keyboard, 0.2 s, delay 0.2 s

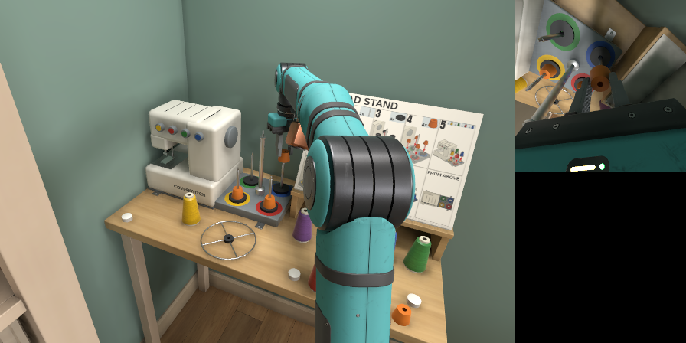R 104 456 894, 0 100 -1, 93 1 36, 30. Base. Camera 632, 2 51 86, 100 -4 0

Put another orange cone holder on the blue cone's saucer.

> f20 x6
